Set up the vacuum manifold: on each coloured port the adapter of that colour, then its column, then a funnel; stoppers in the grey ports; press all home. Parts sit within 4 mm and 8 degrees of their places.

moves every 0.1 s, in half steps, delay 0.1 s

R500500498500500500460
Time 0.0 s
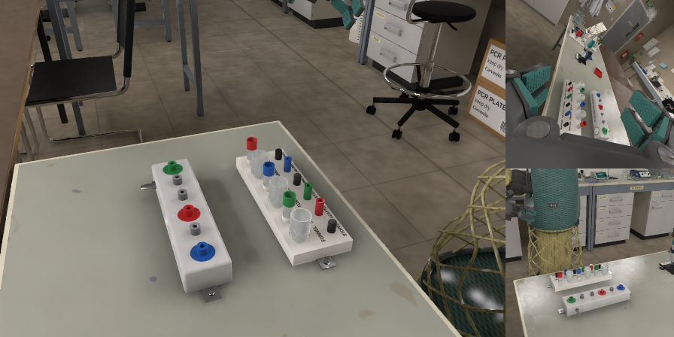C534 R534550455500526403410459489112e598478594

R495506488504504496460
R488514473509512489460
R482520463513518485460
R482522461517522483460
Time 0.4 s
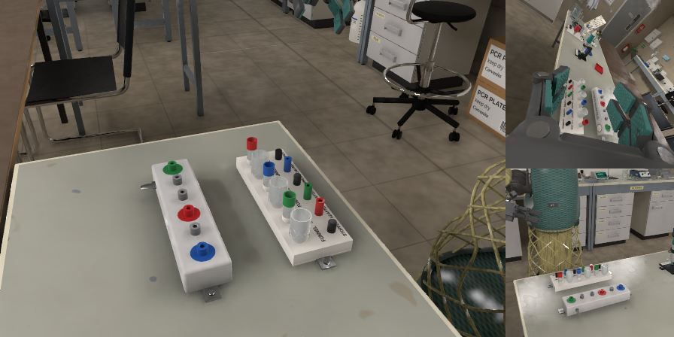C534 R532552451496530405407464492059e596476591

R482522465517526481467
R484520467517526481500
R486520469515526481500
R484518471515528481500
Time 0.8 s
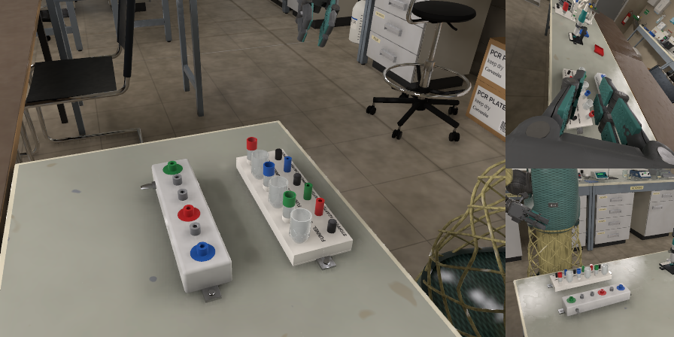C534 R528557443484543411403478507026e592468580

R484516473513530481500
R486516473513530483500
R489516475513530485500
R489516475511530485500
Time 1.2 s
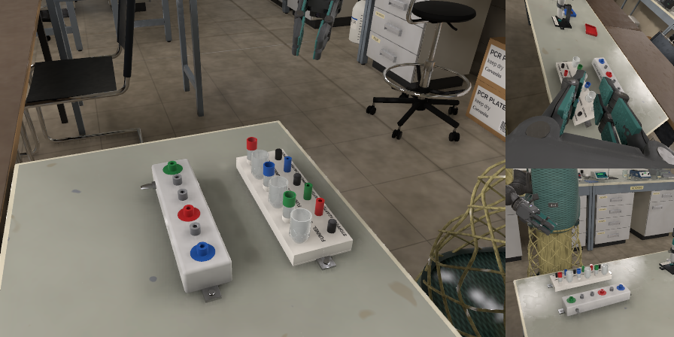C534 R524561437472555421404490527026e588463571

R489518477511530485500
R487518477509532487500
R487516475509532487500
R487518479507534488500
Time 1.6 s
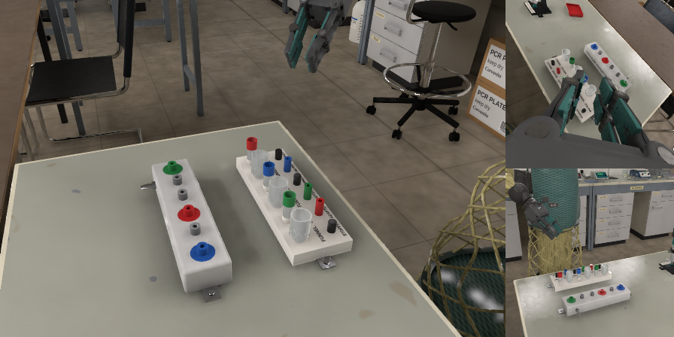C534 R522565431461565434413498549026e581466567

R491518476507534490500
R491522476508534492500
R489524479506534492500
R489528479506534492500
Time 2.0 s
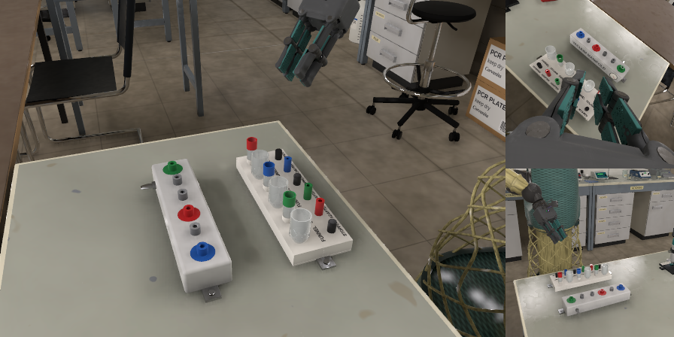C534 R519570427452572449428501570026e573470559

R491530482506534494500
R491534482506534496500
R493542484506534496500
R495548488504534498500
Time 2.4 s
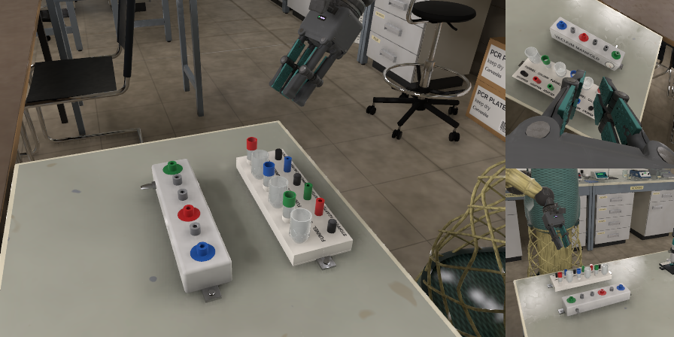C534 R517577423445576466449501586026e565472546

R496558492504530498500
R496566494502520500500
R498562496
R502548500500502500500
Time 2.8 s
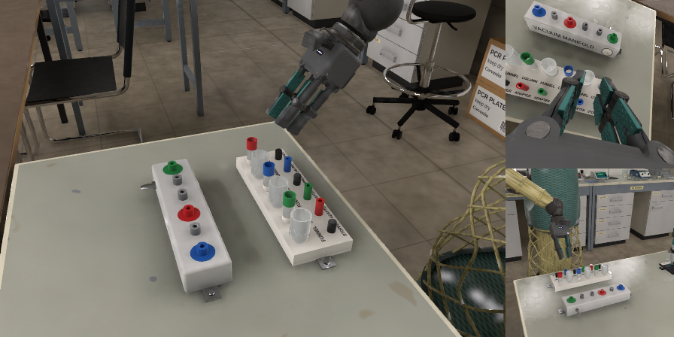C534 R516591421440577479466500594026e557479534

R502528502
R502510500
hold
hold
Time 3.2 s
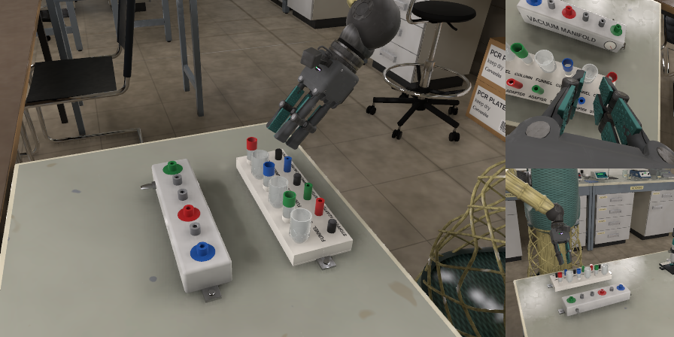C534 R516596421440577479467500594026e554484532

R500502498
R500516496
R502532494
R502546494
R500548496
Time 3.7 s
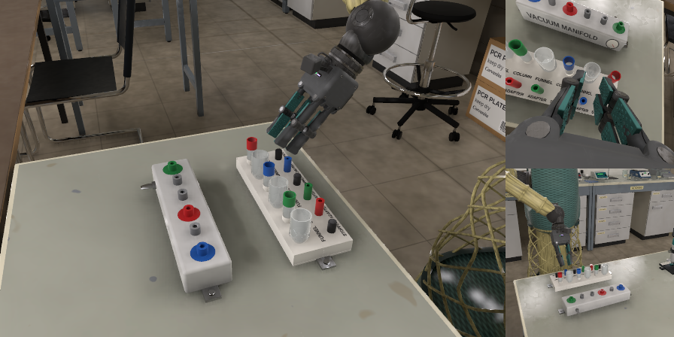C534 R516600420440577479466500594026e552486531

R500542498
R502530500
R502516500
hold
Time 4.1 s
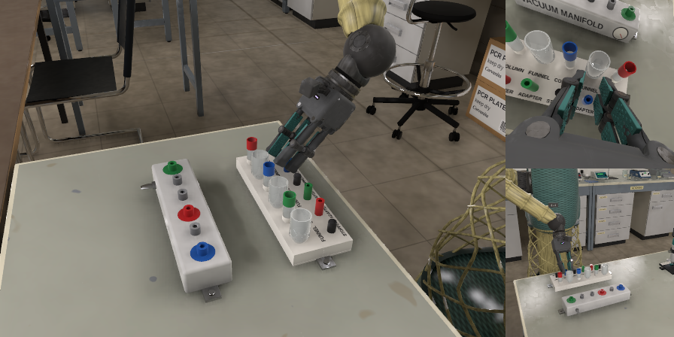C534 R516609420440577479467500594026e549493529

hold
hold
R500500500500500500475
hold
hold
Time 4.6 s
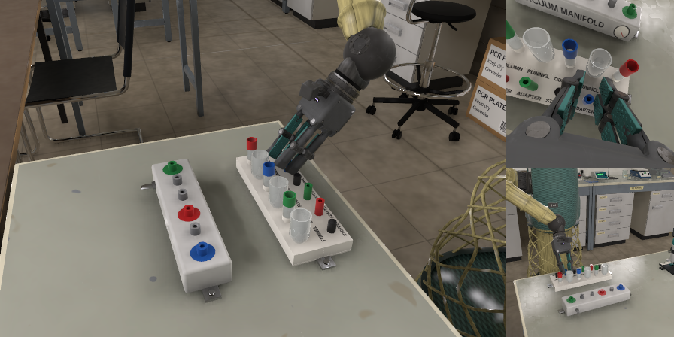C534 R516609420440577479466500594025e549494529

hold
hold
hold
R502488500
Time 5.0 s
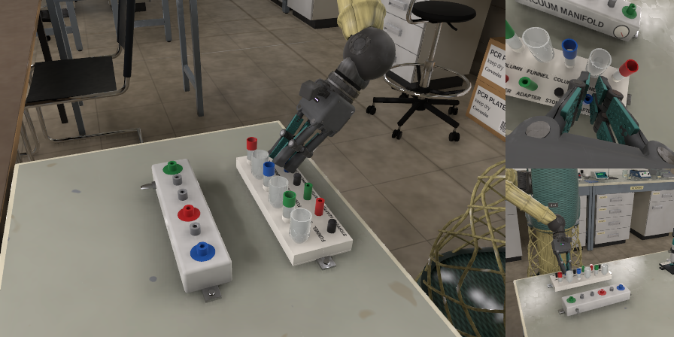C534 R516609420440577479467500594013e549494529

R500470500
R493450490
R485436475
R473436451
